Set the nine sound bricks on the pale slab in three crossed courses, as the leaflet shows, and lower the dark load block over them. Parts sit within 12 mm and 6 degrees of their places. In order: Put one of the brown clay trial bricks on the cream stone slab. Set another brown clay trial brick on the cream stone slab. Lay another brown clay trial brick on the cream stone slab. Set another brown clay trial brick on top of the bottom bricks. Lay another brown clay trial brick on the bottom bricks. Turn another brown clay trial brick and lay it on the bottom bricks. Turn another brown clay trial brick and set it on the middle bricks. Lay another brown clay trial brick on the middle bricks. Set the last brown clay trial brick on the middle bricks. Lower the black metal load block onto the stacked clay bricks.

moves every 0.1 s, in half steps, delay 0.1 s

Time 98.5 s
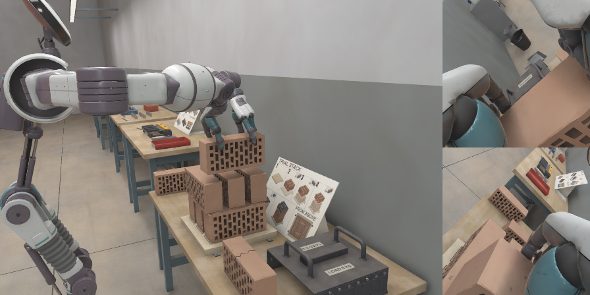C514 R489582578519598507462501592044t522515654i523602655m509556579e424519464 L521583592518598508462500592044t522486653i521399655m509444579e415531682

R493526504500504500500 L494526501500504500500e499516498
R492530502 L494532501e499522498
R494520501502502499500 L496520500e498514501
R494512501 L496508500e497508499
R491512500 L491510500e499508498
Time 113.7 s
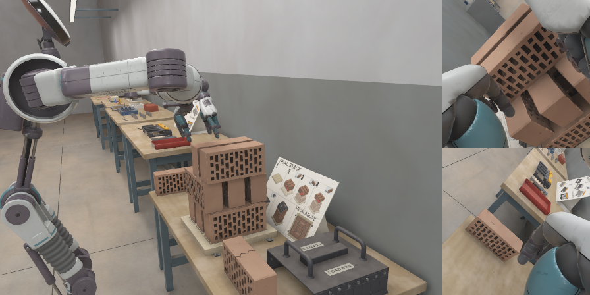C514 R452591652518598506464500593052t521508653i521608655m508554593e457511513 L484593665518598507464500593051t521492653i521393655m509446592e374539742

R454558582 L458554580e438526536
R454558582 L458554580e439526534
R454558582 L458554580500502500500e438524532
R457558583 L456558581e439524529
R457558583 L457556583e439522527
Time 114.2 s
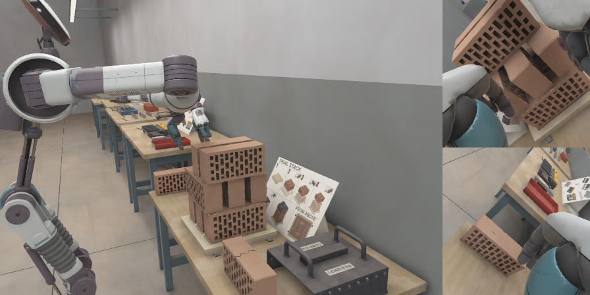C514 R440606674518598506465501594052t521508653i521608655m508554593e464516539 L473608686518598506465500594051t521492653i521393655m509446592e357546752

R459558582502502499500 L459554582e442520523
R456558581 L458554580e445520519
R456556581 L458554580e447518518
R457558583 L459556582502502499500e447516516
R457558583 L457558583
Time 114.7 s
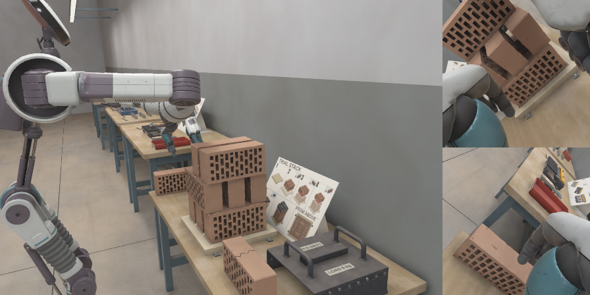C514 R429621695518598506466500594052t521508653i521608655m508554593e464528565 L461623708518598506466501594051t521492653i521393655m509446592e341551758

R459556582502502499500 L459552582
R458558580 L457556583
R456560581 L458558580e462514508
R459558582 L458556580e465510507
R460560579501502497500 L459556577e471514504
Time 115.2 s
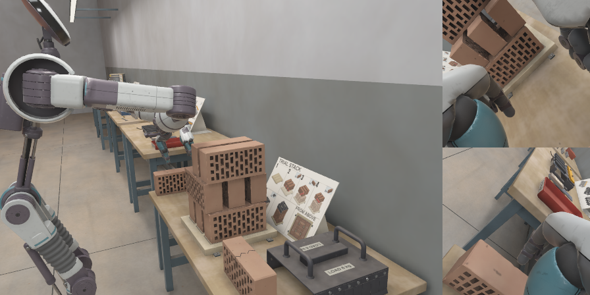C514 R417636717517598506467500594052t521508653i521608655m508554593e458543588 L450638729519598506467500594051t521492653i521393655m509446592e328556761

R469558566 L468554564500502500500e479516499
R475554547 L475552547
R490534523504500498500 L488532524
hold
hold
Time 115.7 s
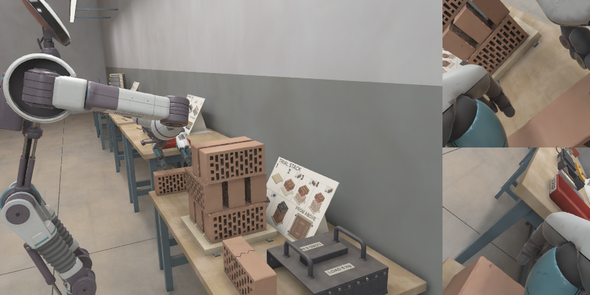C514 R410648730519598506467500595052t521508653i521608655m508554593e449555604 L443649742519598505468501595051t521492653i521393655m509446592e323560761

hold
hold
hold
L499500503
L498500501
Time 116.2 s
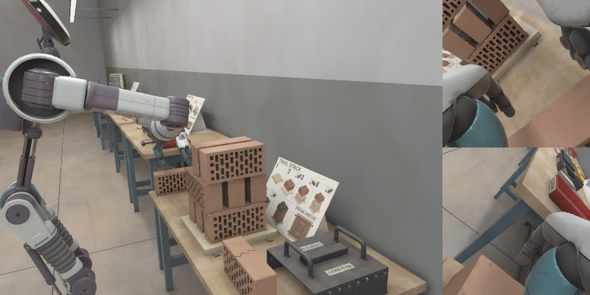C514 R410648730519598507467500595052t521508653i521608655m508554593e449555603 L443649742519598506468500595051t521492653i521393655m509446592e323560761

hold
hold
hold
R503522501 L500522500
R503542501e490518507 L500542500503500501500
R502550499498500501500e490522507 L499548498
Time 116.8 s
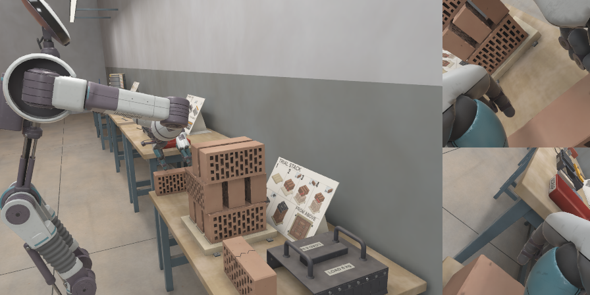C514 R411649730519598507467500595052t521508653i521608655m508554593e449556603 L443650742519598506467500595051t521492653i521393655m509446592e323561761

R504536503 L504534498
R500532500 L500532500
R500528500 L498528501
R500526500 L500524500
R499526498 L502524499
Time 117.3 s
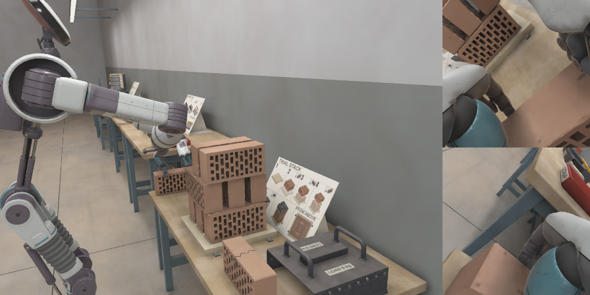C514 R411660730518598506467500595052t521508653i521608655m508554593e447562604 L443661742518598507468499595051t521492653i521393655m509446592e325566758

R499518498 L500518500
hold
hold
hold
hold
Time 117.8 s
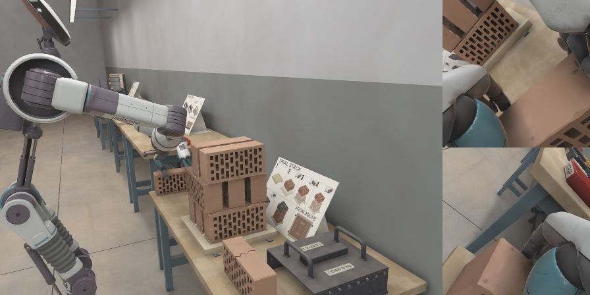C514 R411663730518598506467500595052t521508653i521608655m508554593e446564604 L443664742518598507468499595051t521492653i521393655m509446592e326567758

hold
L502500499
hold
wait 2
Rt500504500i500497500 Lt500497500i500503500
Rt500505500i500496500 Lt500496500i500504500
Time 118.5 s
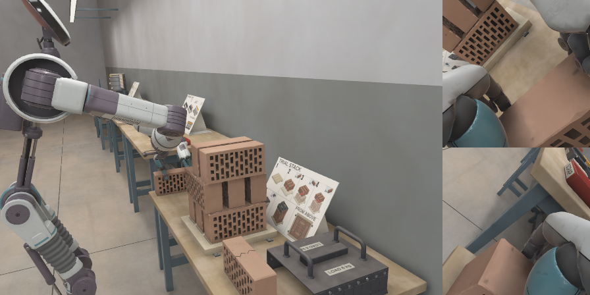C514 R411663730518598506467500595052t521508653i521607655m508554593e446564604 L443664741518598507468499595051t521492653i521393655m509446592e326568757

Rt500505500i500495500 Lt500496500i500504500
Rt500500501i500495500 Lt500496500i500504500
Rt500499500i500495500 Lt501500500i500501500
Rt500507500i501494500 Lt501487499i502513499m500500498
Rt501522498i502482498m500500497 Lt502474497i503526497m500500496
Rt502535495i504470495m500499496 Lt502464494i504535494
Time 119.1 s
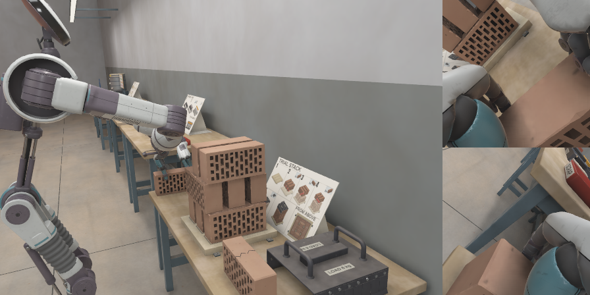C514 R411663730518598506467500595047t522510653i521602655m508554593e446564604 L443664741518598507468499595046t521488653i521397655m509446592e326568757

R500494500t502538494i504466494 L501494497m500500496
R502486499t502539493i504464493m500500496 L501484497t503462493i505537493m500500496
R504472494m500500496 L504470494t503462493m500500496e499482507
R507454487m500500496 L508452485m500500496e498474510
R516434474m500500496 L514434470e503470510
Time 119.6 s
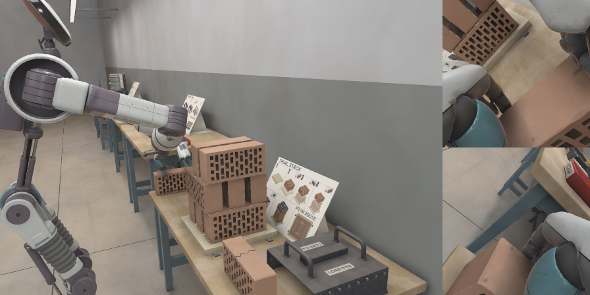C514 R411663729518598506467501594043t522514654i522601655m509554587e447563604 L443663741518598507468499595043t522486653i522399655m509446585e326567758

R519416454e536444457 L519418450m500500496e508472507
R528414436m500500496e541440441 L527418434498498501500e518474504
R539416426e542436429 L536420425e528474501
R542426420500498500500m500501497e539438422 L539430419m500499498e537478497
R544428419e537436418 L541430418e540480495
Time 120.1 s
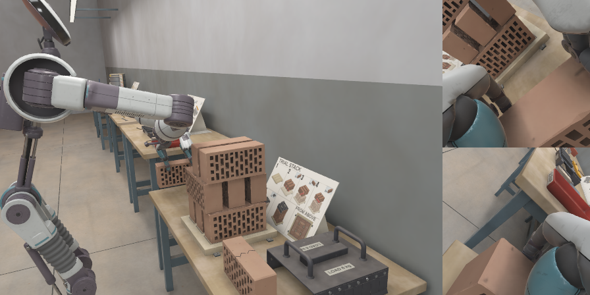C514 R418645717519598506467500594043t522514654i521601655m509554581e456551590 L451646729518598507467499594043t522486653i523399655m509446581e329560759

R547424420e532432418 L541424418499498498500e542478494
R544424419m500501499e525432417 L538426417e545478491
R542422420500498500500e520432416 L537428418e548478489
R544422419e515430416 L539426419e552476487
R544424419e512430413 L538428417e553476484
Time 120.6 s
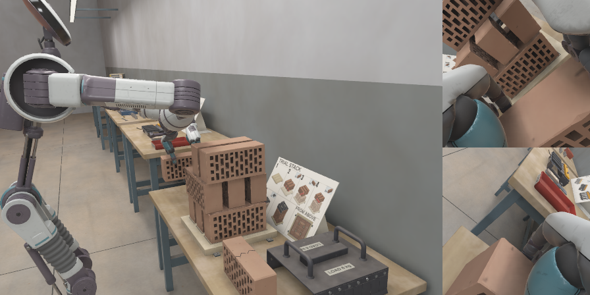C514 R430629696519598507466500594044t523514654i521601655m509556579e464535568 L463629708518598507466499594044t521486653i523399655m509445579e341554757

R544422419e504432412 L538428417500498500500e556476482
R545422421e500434412 L539426419e557474480
R544422419500498500500e495438411 L537426418e558472477
R546422418e489444409 L538426417e558472473
R547420420e484450407 L539426419499498498500e559470470
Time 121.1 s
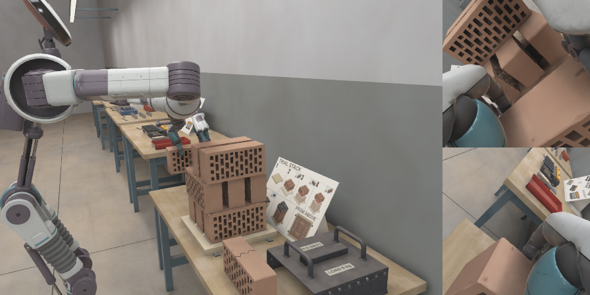C514 R442612675519598507465500594044t523514654i521601655m509556579e465520544 L475613688518598508465499594044t521486653i522399655m509445579e356548752

R547422420t499537492e480458409 L539426419e560468467
R544422419e476466409 L537426418e560468464
R546424418500498500500e473472408 L538426417e561466462
R547424417e470480410 L538430417499498498500t505462493m500499499e561466457
R548428415e466486412 L539434415e563468452
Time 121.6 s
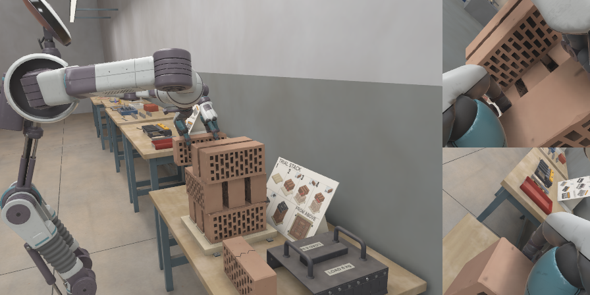C514 R454595654519598507463500593044t523514653i521602655m509556579e459511519 L486596667518598508464499593044t521486653i522399655m509445579e373541743

R550432414500500500500e462492414 L542438411e564468445
R548444415e462498423 L540446412e562472441
R547454420e464502431 L538458417500498500500e556478442
R538470433e470504446 L531474433e545486452
R529484451e479506464 L520490451e529496465
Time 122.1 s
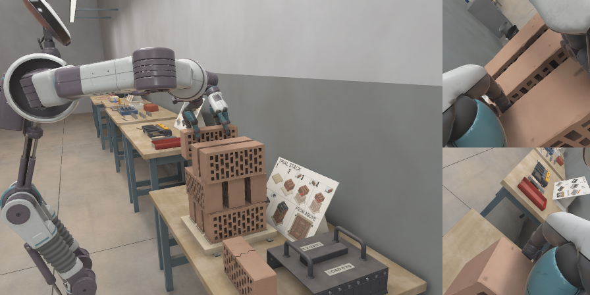C514 R466583632518598507463500593044t523514653i521601655m509556579e450510497 L499584645518598508463499593044t521486653i522399655m509444578e389534729

R518490473499500498500e487504480 L510494472e515498481
R508488489e495498494 L501492488e505498493
Rt498537492i505463492e500496500 Lt503463492e498498501
R499484503 L491488500499500498500
hold
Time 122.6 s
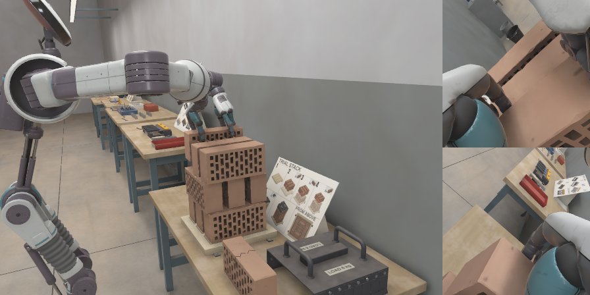C514 R470584625518598507462500593044t523514653i522602655m509556579e447512491 L503585638518598508462499593044t521486653i522398655m509444578e394534723

R498496501502500499500 L493498499
R498512501502498499500 L491518500500498500500e496508505
R496522502500496500500 L490528503500496500500e494512505
R497520504 L491524505e494512505
R497512504501498497500 L493514504e496508502
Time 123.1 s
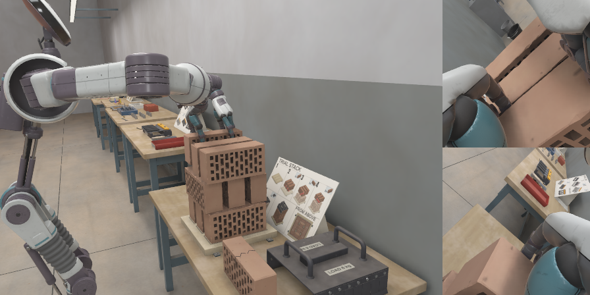C514 R470588625517598507461500592044t523514653i523602655m509556579e447514491 L502589638518598508461499592044t521486653i522398655m509444578e393536724

R496510502 L491514500e498508501
R498504501 L492508497e498506501
R498496501 Le500502500
L495496498
hold
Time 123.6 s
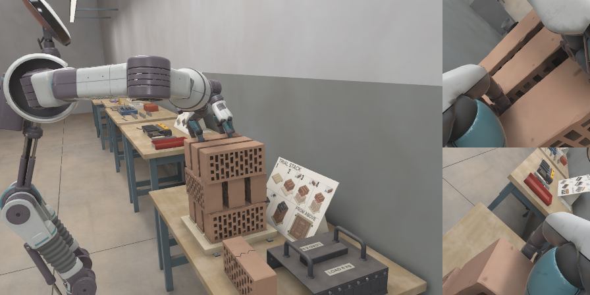C514 R469593625518598508461500592044t523514653i523601655m509556579e448515492 L502594639518598508460499592044t520486653i522399655m509444578e392538724

hold
R501500502t498519498i501481498 L496504500t502481498i502519498
Rt500501500i500500501 Lt501500500i500501500
Rt500499500i500501500 L496504500t500501500i500499500
hold
R502498499i500501500 Lt501500500i501499500
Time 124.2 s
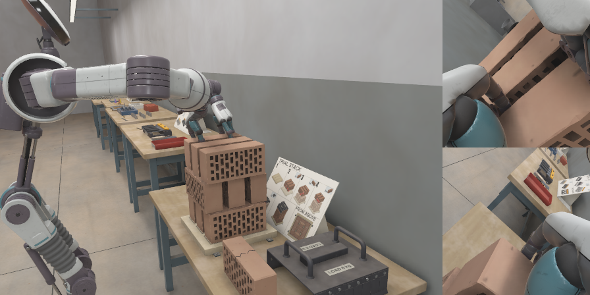C514 R469593625518598508461500592047t523512653i523603655m509556579e448515492 L502594639518598508460500592047t519489653i521397655m509444578e392538724

Rt499500500 Lt501500500
Rt499496500i500505500m500500501 Lt501504500i500496500m500500501
Rt498493500i499506500m500499506 Lt501506500i500494500m500501506
Ri499504499m500500507 Lt501503500i500494500m500501507
Rt497494499m500500507 Li500498500m500500507
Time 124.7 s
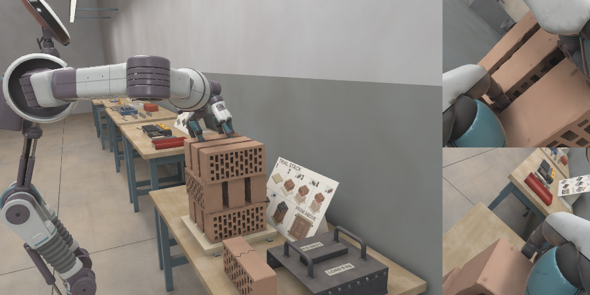C514 R469593626518598507461500592050t523511654i522607655m509555581e448515493 L501595639518598508461499592052t521492653i522393655m509444580e392539724

R503488496i500498500m500500507 L502488499t500499500i499502500m500500507
R503470496t497496499i500499500m500499506 L501470497t500499500m500500507
R502444499t497495499m500499505e495476496 L501442497t500499500i500502500m500501506e504464503
R500422500t499499500e494466496 L502420499e505452502
R499414503500502500500t500502500e494466496 L503412501500502500500e506452499
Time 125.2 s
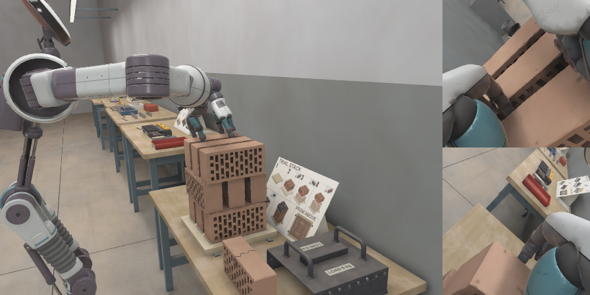C514 R470587625518598508461500592055t521506653i522607655m508554592e447513492 L502589639518598508461500592053t521492653i521392655m509445592e393536724

R497424504t501503500e496472500 L504422498
R499450503498502501500 L504446498500502500500
R504476503 L504472500500502500500
R503496501
hold
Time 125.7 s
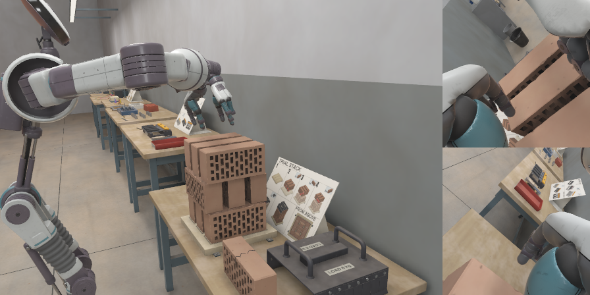C514 R470572626518598507462501593052t521508653i522607654m508554593e446507491 L502572639518598508462500593052t521492653i522393655m509446593e394527723

hold
L499496498
hold
R497496499 L499496498
hold
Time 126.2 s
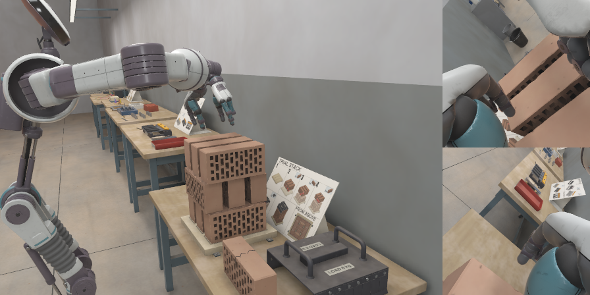C514 R470572626518598507462501593052t521508653i522607654m508554593e446507491 L502572639518598508462500593052t521492653i522393655m509446593e394527723

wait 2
Li500499500
Lt500504501i501494501m499499512
Lt500512501i504488501m498489536
Lt500518500i507482499m497456556
Lt501517498i507488499m498430548
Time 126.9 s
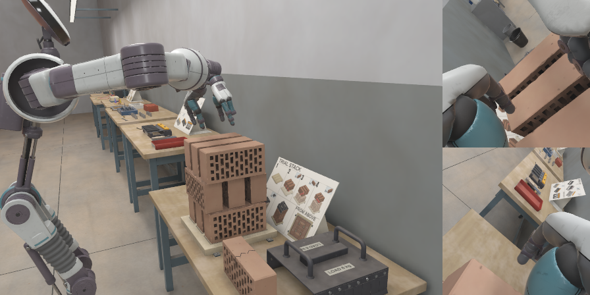C514 R469571626518598507462501593052t521508653i522607654m508554593e446507491 L502572638518598508462500593067t521500654i524383656m507442618e394527723

Li505490498m499437525
Li502495499m500466506
Lm500486499
Lm500495499
Rm500500501
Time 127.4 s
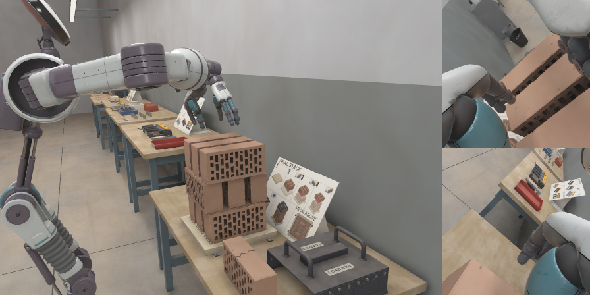C514 R469571626518598507462501593052t521508653i522607654m508554593e446507491 L502572638518598508462500593119t522513652i530370654m506372655e394527723

Rt500496501i501506501m499501512
Rt500488501i504514501m498511535
Rt500482500i507516500m497543555
Rt501483498i507515498m498570547
Rm499563526
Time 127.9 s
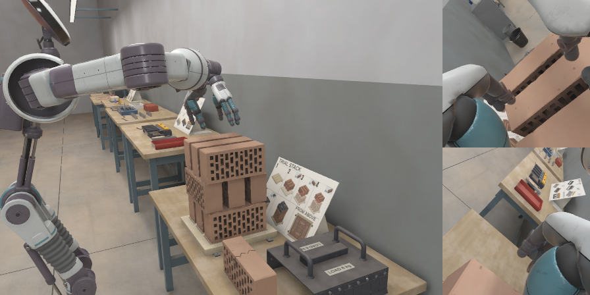C514 R469571626518598507462501593086t521493654i527622655m506577641e446507491 L502572638518598508462500593119t522514652i530371654m506370654e394527723

hold
Rm500514500
Ri500501500
hold
hold
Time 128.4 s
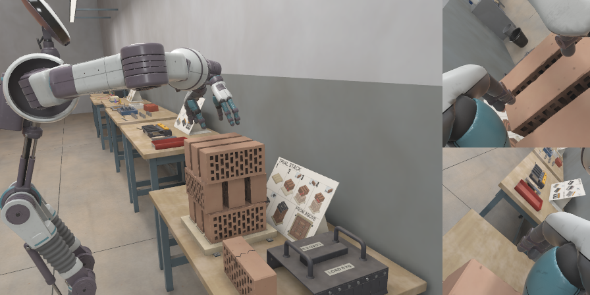C514 R469571626518598507462501593119t522487652i530630653m505630655e446507491 L502572638518598508462500593119t522514652i530371654m506370654e394527723

hold
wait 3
B500498500
B501494500
B501491500
B502489500
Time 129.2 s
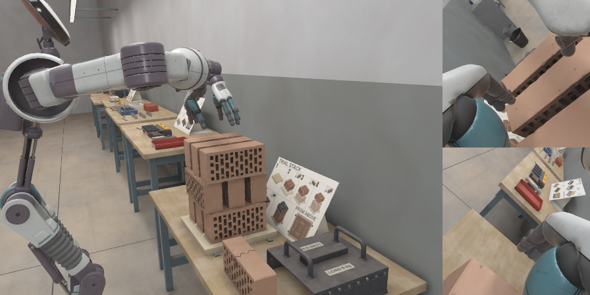C514 R470571625519598507462501593119t522487652i530630654m505630655e447507490 L503572638518598508462500593119t522514652i530371654m506370654e395527722

B502486500
B502483500
B502481500
B503478500
B503476500
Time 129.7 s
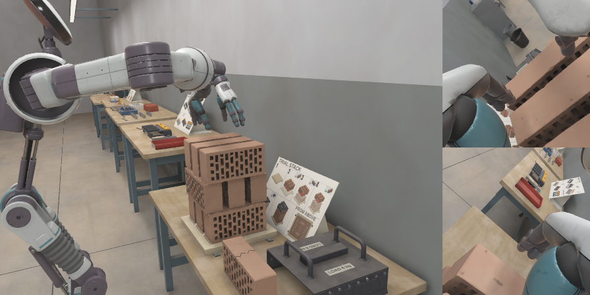C514 R475571618518598507462501593119t522487652i530630654m505630655e451507484 L508572630518598508462500593119t522514652i530371654m506370654e399527716

B503474500
B504472500
B504469500
B504467500
B504466500
